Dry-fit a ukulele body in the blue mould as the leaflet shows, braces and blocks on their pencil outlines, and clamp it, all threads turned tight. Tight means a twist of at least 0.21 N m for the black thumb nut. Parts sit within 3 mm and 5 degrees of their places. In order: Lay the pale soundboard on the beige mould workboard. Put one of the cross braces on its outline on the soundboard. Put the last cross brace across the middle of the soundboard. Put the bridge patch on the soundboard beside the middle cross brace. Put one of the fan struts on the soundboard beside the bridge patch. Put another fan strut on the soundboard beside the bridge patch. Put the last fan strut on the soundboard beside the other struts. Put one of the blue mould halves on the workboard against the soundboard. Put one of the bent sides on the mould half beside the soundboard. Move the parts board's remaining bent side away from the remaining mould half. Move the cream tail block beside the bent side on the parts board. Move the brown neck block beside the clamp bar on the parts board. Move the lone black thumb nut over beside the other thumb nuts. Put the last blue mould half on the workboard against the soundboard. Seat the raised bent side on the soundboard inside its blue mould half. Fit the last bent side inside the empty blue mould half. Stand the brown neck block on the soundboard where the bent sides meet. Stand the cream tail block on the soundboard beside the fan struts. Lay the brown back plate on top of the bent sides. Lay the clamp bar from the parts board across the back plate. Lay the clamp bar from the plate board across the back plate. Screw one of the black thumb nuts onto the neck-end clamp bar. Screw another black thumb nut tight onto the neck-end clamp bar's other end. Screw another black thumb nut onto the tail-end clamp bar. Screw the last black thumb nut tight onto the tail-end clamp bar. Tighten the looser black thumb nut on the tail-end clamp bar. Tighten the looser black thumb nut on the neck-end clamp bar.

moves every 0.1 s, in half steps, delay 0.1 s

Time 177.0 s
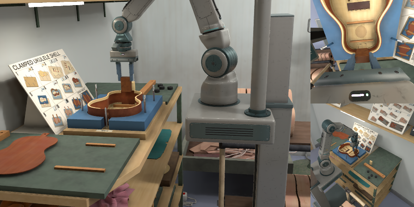C516 R465581617500600501402500519041e531467598

R500524500
R498534499
R500544500
R499546502
R500544500
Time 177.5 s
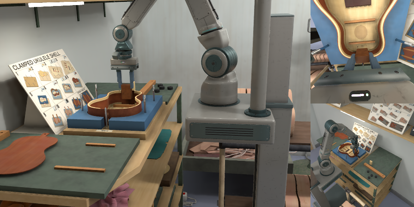C516 R465590617500600501402500519041e527469600

R500532500
R500520500
R502510501
hold
hold
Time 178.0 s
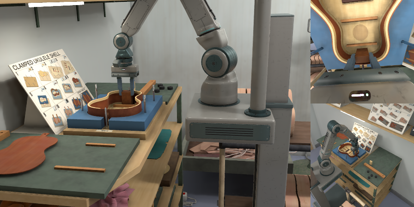C516 R465597617500600501402500519041e521472603

hold
R500500500500500500510
R500500500500500500505
hold
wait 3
R500480500500502500500
